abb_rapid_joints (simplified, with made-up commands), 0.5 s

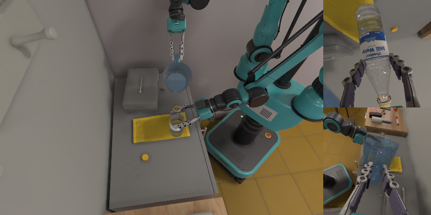R joints 46 4 104 46 93 86, 459 -364 337, 47 54 -70, 75 -66 0, 22. L joints -32 31 146 6 26 -7, 617 -198 162, 74 -51 -44, 57 82 0, 62. Torso joints 119. Camera 921 115 868, -34 -47 -81, -76 65 -6
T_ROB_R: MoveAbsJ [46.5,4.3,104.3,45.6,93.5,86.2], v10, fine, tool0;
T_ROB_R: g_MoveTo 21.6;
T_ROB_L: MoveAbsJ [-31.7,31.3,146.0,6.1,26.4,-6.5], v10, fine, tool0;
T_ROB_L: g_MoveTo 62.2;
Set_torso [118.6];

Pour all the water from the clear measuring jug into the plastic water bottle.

T_ROB_R: MoveAbsJ [46.5,4.2,103.8,46.1,93.5,86.2], v10, fine, tool0;
T_ROB_R: g_MoveTo 0.5;
T_ROB_L: MoveAbsJ [-32.3,30.8,146.8,5.1,26.5,-5.4], v20, fine, tool0;
T_ROB_L: g_MoveTo 60.8;
